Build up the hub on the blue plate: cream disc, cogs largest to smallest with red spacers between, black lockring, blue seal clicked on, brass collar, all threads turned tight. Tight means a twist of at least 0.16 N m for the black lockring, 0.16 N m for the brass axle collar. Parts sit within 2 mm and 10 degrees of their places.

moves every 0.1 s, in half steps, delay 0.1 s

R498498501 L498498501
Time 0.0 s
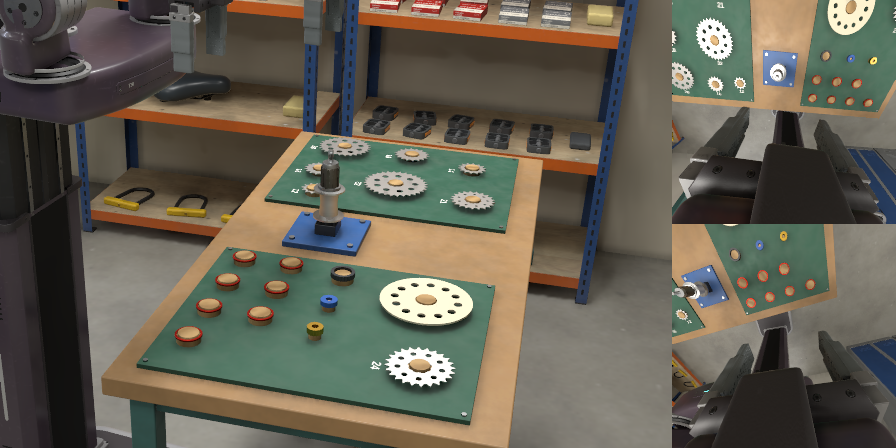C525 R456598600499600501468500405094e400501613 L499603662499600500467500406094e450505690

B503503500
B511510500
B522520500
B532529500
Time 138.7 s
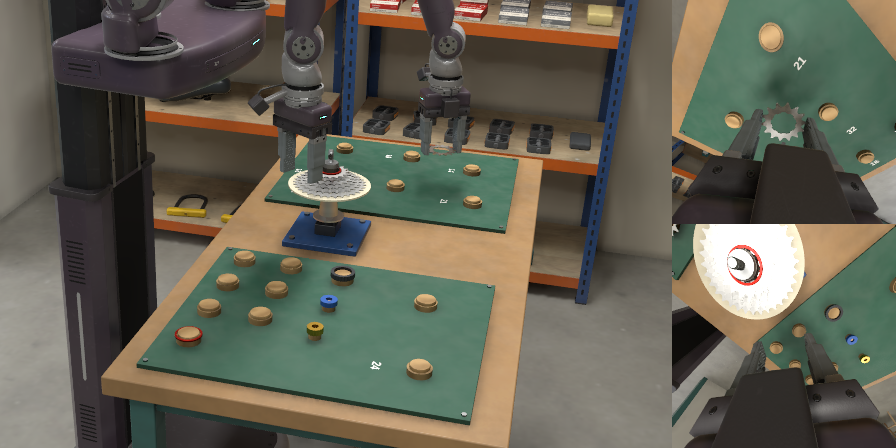C525 R490661639500600501572500431057e483534639 L558675722501600501403501477059e524556728

R450532406 L425460425498498501500
R448534406 L425460425
R448538406 L425462425498498504500
R449538404 L426462426
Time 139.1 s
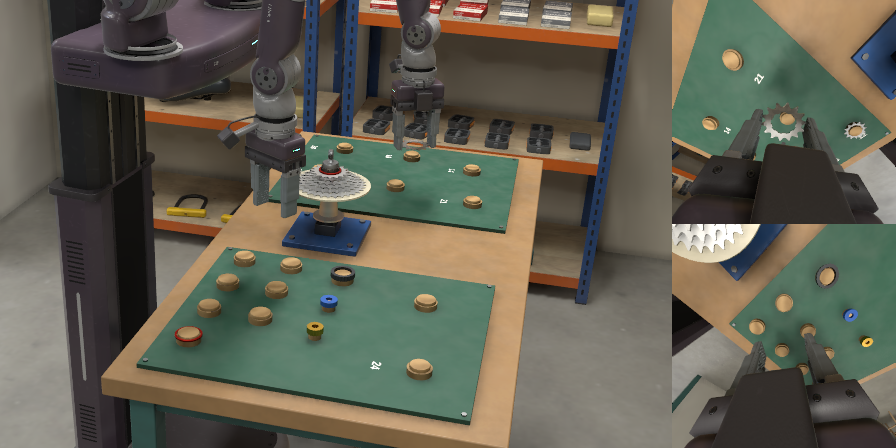C525 R481668621500600501572500431057e479539624 L545668708501600501403501476059e517548720

R448536406 L426462426
R446536407 L426460426
R446536407 L423460426498498501500
R449536407 L424462428
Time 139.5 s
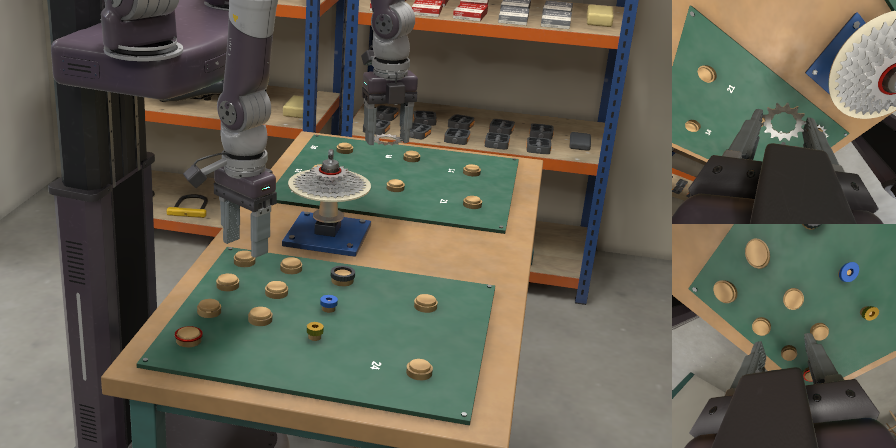C525 R470676601500600501572500431057e470547603 L530660693501600501403501476059e506539710

R449536407 L426464426
R450536406 L427468425
R452534410 L427476428
R458530418 L436488436
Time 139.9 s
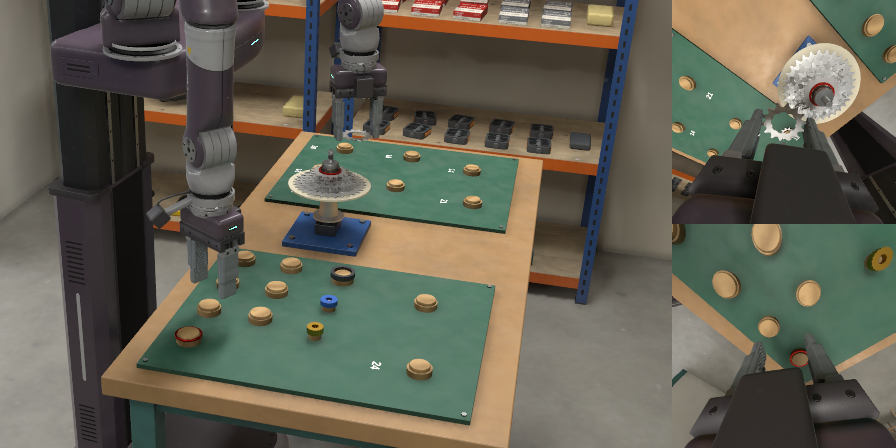C525 R460684581500600501572500431057e457555589 L514653677501600501403501475059e494533701

R465524430 L447502448498498501500
R478520451 L465520467
R488516473 L482536484
R495510488 L493538495
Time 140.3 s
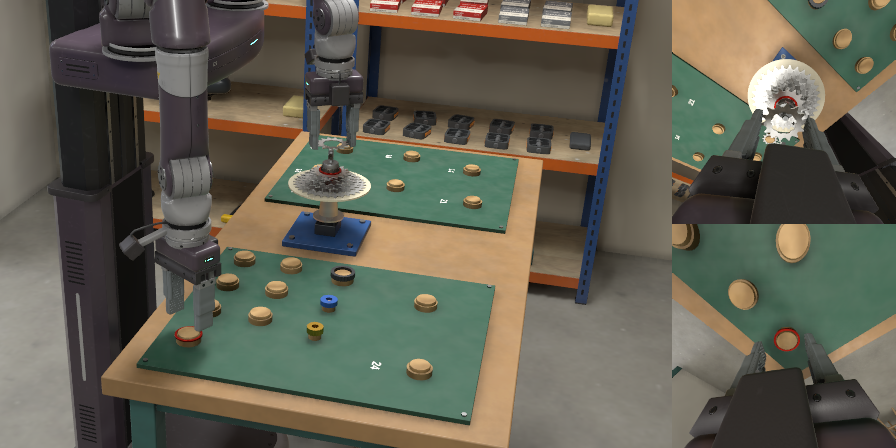C525 R453690569500600500572500431057e449562579 L504656667501600501403501474059e487536693

Re500504484 L497528500498500501500
Re503500487 L497514503
Re503498487
Re503500487
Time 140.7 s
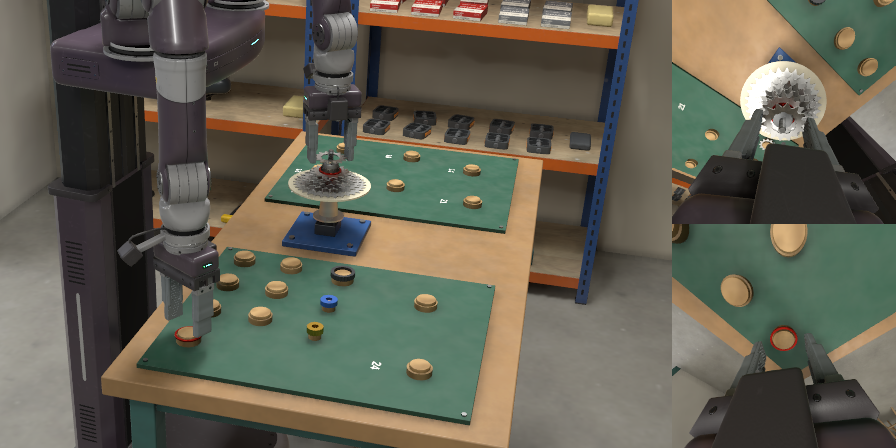C525 R453691568500600500572500431057e449563578 L504660667500600500403500474059e488539691

Re504500489
Re504500489
Re504498489
Re504498489 L501498504
R501496504 L502498506
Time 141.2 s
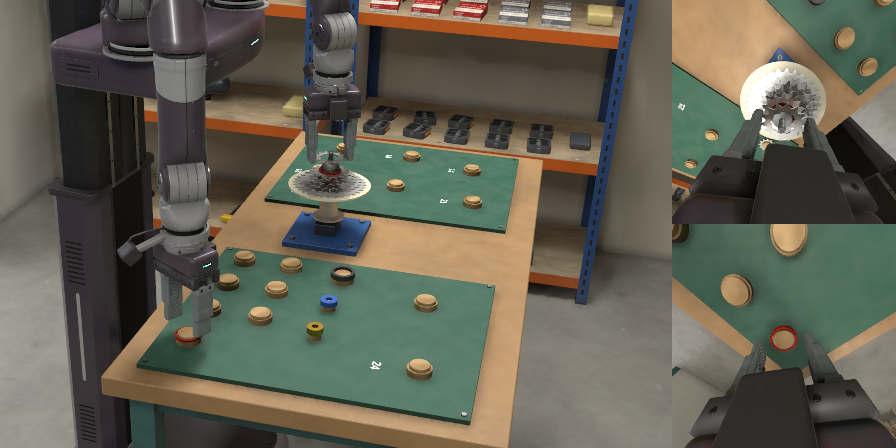C525 R453691568500600500572500431057e449563578 L504660667500600500403500474059e488539691

Re505498488
Re504500489 L500500503
Re503500487
Re503500487
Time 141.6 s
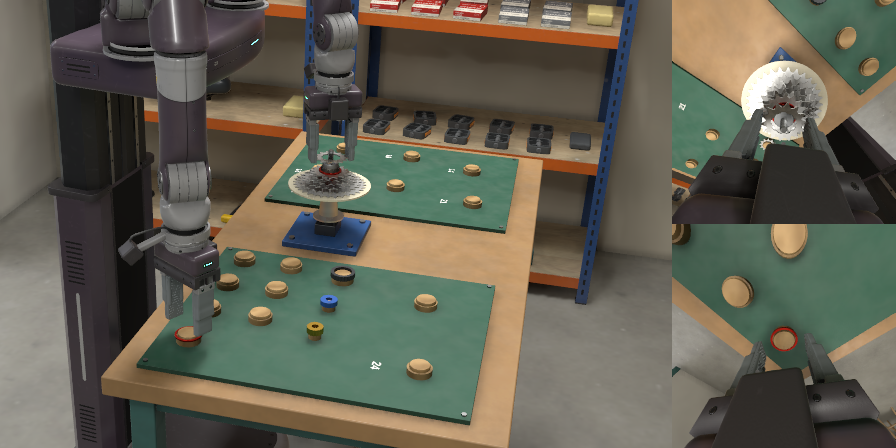C525 R453690568500600500572500431057e449563578 L504660667500600500403500474059e489539691

R498498501500500500500
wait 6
R500504503 L498504504
R500508503 L498510504
R501512504 L500512503
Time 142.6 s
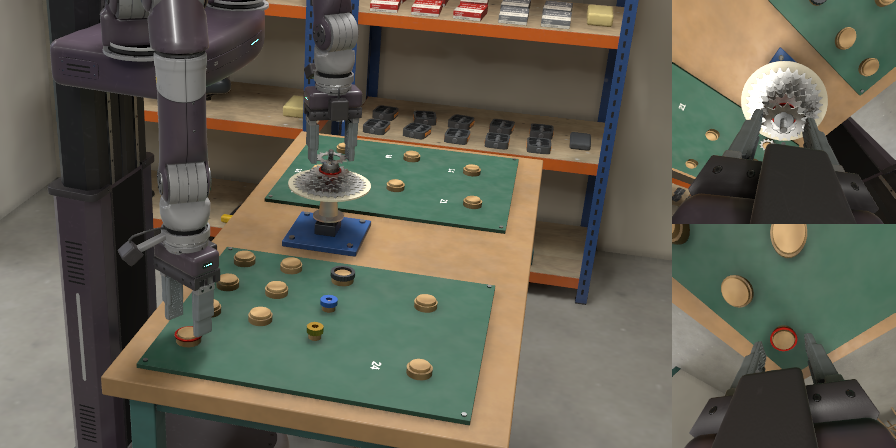C525 R453691568500600500572500431057e449563578 L504661667500600500403500474059e489539691

R500512503 L500512503
R500510503 L498512504
R498508501 L498512504
R500508503 L498510501
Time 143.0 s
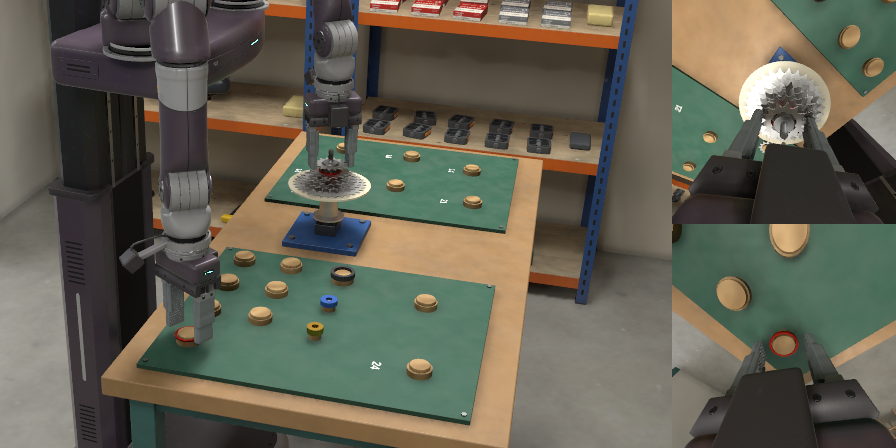C525 R453694568500600500572500431057e450566578 L504664667500600500403500474059e490542690

R500506503 L498508501
L500506503
R498500501
hold
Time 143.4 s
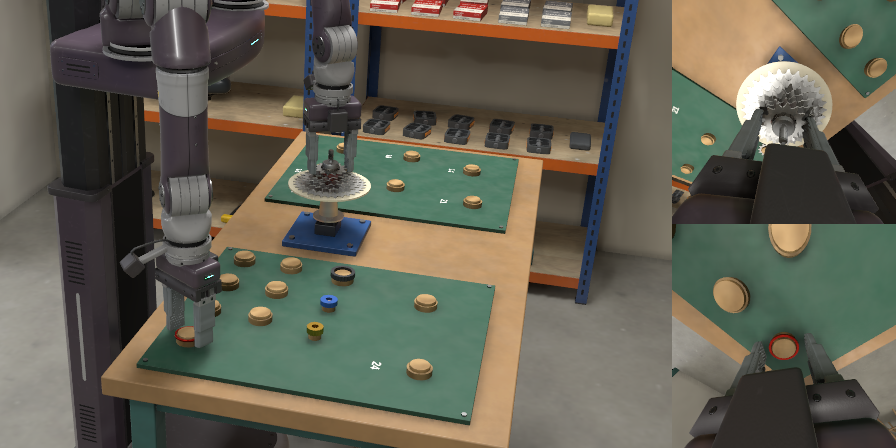C525 R454695568500600500572500431057e450568578 L504666667500600500403500474059e490543689

hold
hold
R500496503500500500473 L500498503500500500516
hold
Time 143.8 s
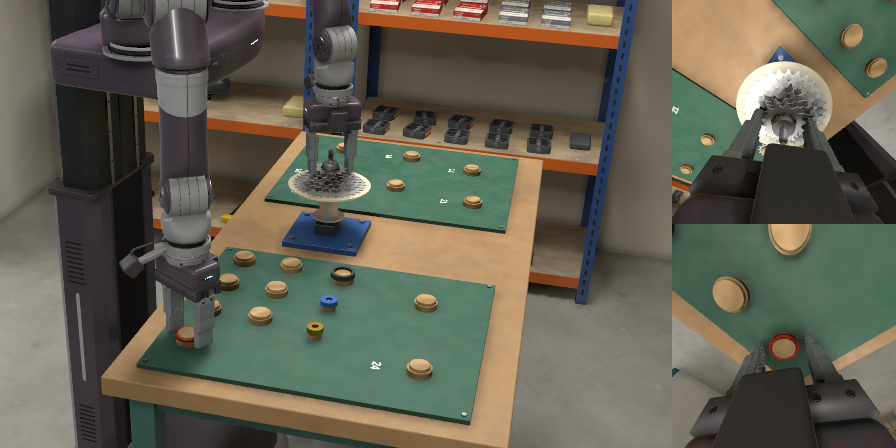C525 R453696568500600500572500431052e450568578 L504666667500600500403500474061e490543689

hold
R498498501
hold
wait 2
R500480503 L497482503
